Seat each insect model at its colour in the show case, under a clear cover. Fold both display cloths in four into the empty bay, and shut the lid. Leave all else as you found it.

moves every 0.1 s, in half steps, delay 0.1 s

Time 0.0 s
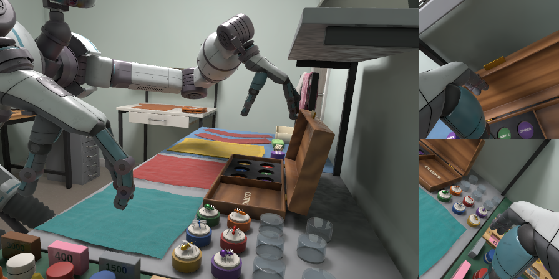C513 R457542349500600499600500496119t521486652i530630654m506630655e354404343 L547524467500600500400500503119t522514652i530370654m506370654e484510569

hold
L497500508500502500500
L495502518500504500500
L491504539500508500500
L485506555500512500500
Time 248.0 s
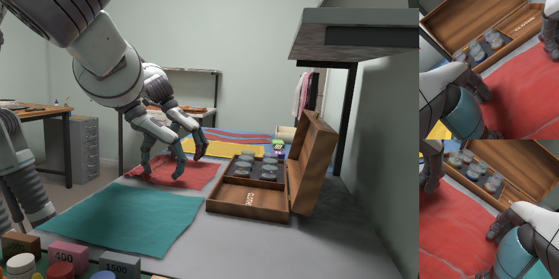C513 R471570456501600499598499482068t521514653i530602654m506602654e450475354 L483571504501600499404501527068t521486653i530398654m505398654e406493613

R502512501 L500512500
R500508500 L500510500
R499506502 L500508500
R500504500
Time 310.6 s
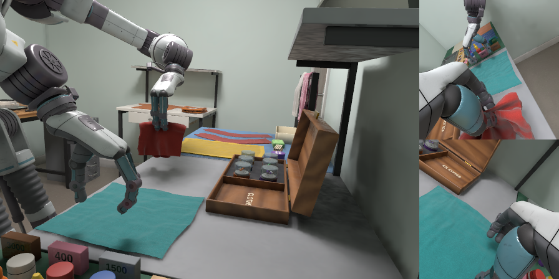C513 R455559380500600500598500481074t521511653i530605655m506606655e379448298 L466540478500600494505506600000t522452652i530431654m505433654e431469610

L524490475491474499500
L524490475490474501500
L524490475489474498500
L525492473489474495500
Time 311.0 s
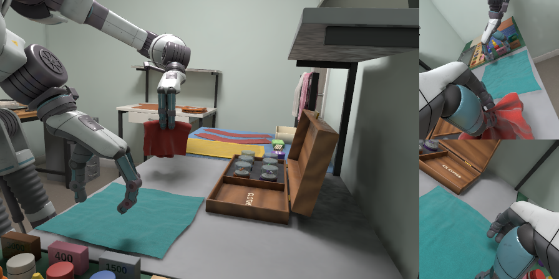C513 R455559380500600500598500481074t521511653i530605655m506606655e379448298 L471537472502599489487511599000t522452652i530431654m505433654e431471609

L523496472489474495500
L524498471489474495500
L526498472488474492500
L525500469489476491500
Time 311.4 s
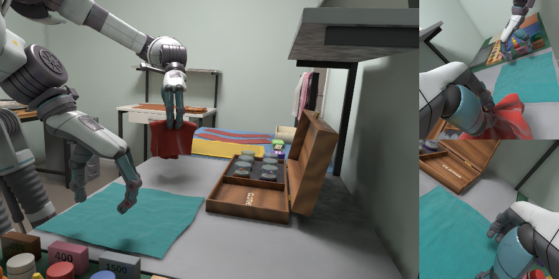C513 R455559380500600500598500481074t521511653i530605655m506606655e379448298 L476536467506598482470519594000t522452652i530431654m505433654e430476607

L524500471488476492500
L525500469488474492500
L524500471488474492500
L524500468489474491500e485562471
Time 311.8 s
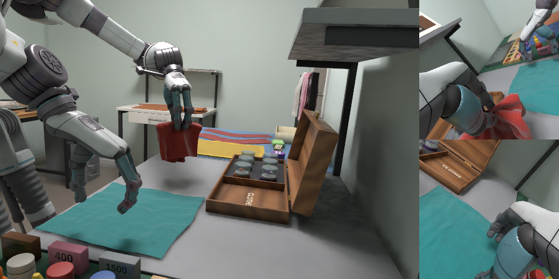C513 R455559380500600500598500481074t521511653i530605655m506606655e379448298 L482536460515596477456527585000t522452652i530431654m505433654e428486604

L525500469489476491500e485564468
L525500469489476491500e482568462
L524502471490474493500
L525498469488474492500
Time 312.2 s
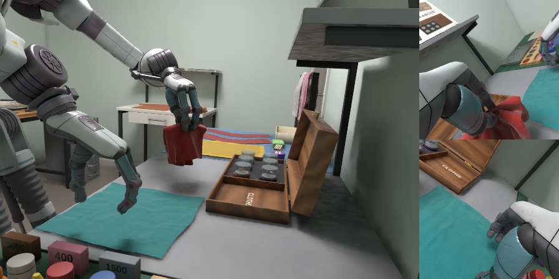C513 R455559380500600500598500481074t521511653i530605655m506606655e378448298 L487536454523593473444536575000t522452652i530431654m505433654e425498598

L525500469489474491500
L525502469489474491500
L530502469491474489500
L537506469492476487500
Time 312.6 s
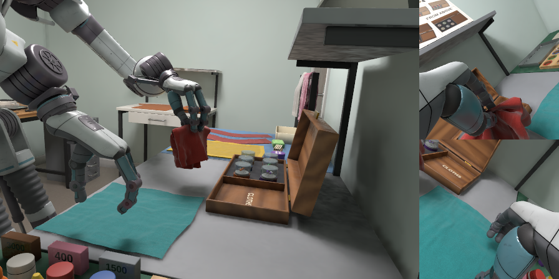C513 R455559380500600500598500481074t521511653i530605655m506606655e378448298 L493535448533590470434544561000t522452652i530431654m505433654e421512588

L546508470493476486500e479562434
L550508468493476486500e481558430
L554510469494476484500e480558425
L553510468492476483500e475558421
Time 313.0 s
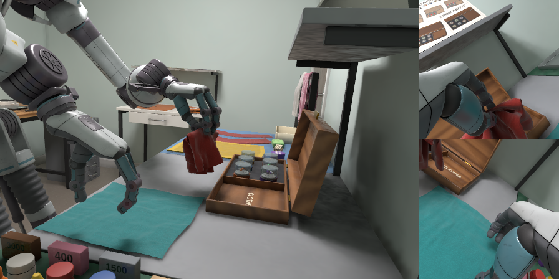C513 R455559380500600500598500481074t521511653i530605655m506606655e379448298 L502536442545585471429553547000t522452652i530431654m505433654e417524575

L551510469493478481500e475556419
L551508469493478481500e474550416
L553512468494476484500e475546411
L554510469494476484500
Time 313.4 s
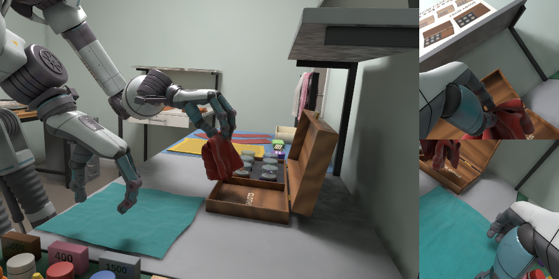C513 R455559380500600500598500481074t521511653i530605655m506606655e378448298 L513537436558578475430563533000t522452652i530431654m505433654e413534560

L551512469494478484500
L548510472494480484500
L537508477496484488500
L525506483498488492500
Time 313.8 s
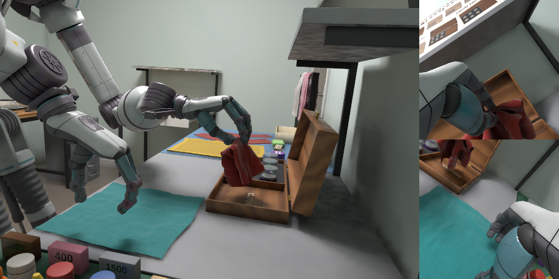C513 R455559380500600500598500481074t521511653i530605655m506606655e379448298 L524539430569570480433571519000t522452652i530431654m505433654e409541542

L516502491499492494500
L505502496
hold
hold
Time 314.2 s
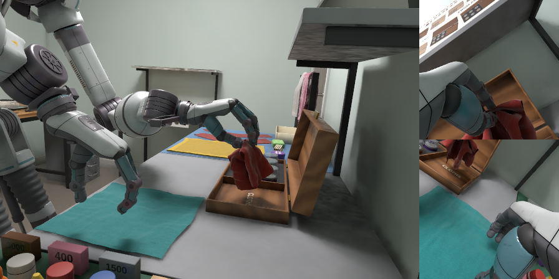C513 R455559380500600500598500481074t521511653i530605655m506606655e379448298 L528539428572567484435574514000t522452652i530431654m505433654e408543535

hold
hold
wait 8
L492500504501500503500
L482498512502500508500e502496518
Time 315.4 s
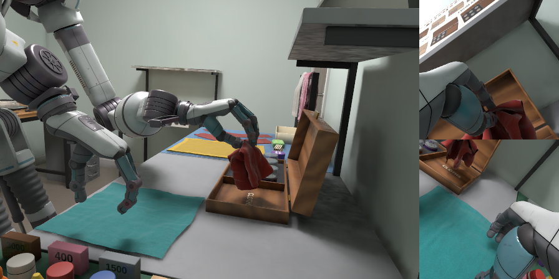C513 R455559380500600500598500481074t521511653i530605655m506606655e379448298 L528539428573567484435574514000t522452652i530431654m505433654e408543535

L470496521503500514500e502496530
L460494528505500518500e501494534
L451496530506500521500
L449494533506500523500
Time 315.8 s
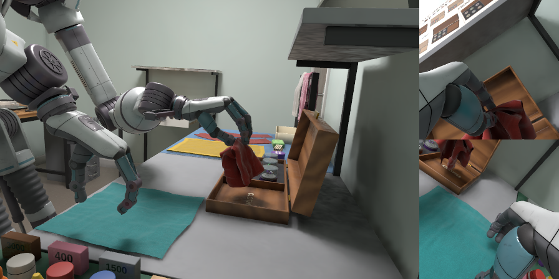C513 R455559380500600500598500481074t521511653i530605655m506606655e379448298 L522539431567573485429569516000t522452652i530431654m505433654e407543540

L447494532505500525500
L449494533506500523500e501492532
L449494533506500523500
L451494535506500523500
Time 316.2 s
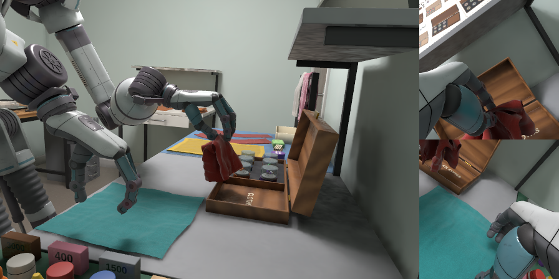C513 R455559380500600500598500481074t521511653i530605655m506606655e378448298 L511538438555583488419556518000t522452652i530431654m505433654e406542547

L452498536505500525500
L456498538505500525500
L464500543505500525500
L471504551508500524500e508486534
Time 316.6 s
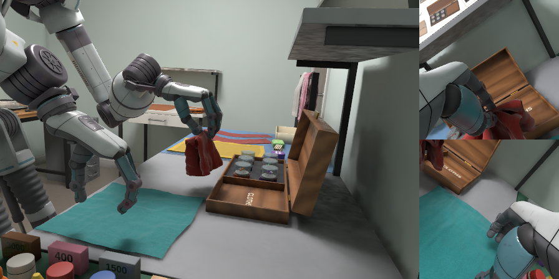C513 R455559380500600500598500481074t521511653i530605655m506606655e379448298 L501538445541591490411542520000t522452652i530431654m505433654e405541552

L475508556508500524500e509484537
L477508557507500526500e506484538
L475508556505500525500e502486533
L475506556505500525500
